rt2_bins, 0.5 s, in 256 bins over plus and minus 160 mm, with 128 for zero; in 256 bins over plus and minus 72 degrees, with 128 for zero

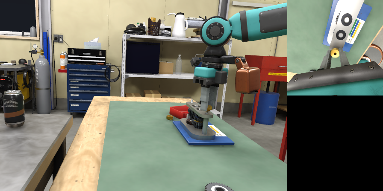R 466 -456 933, 0 0 -100, -98 -21 0, 25. Camera 951 54 1098, -44 -87 -21, -90 44 5

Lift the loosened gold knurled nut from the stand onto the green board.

0 162 174 129 128 128 147 255
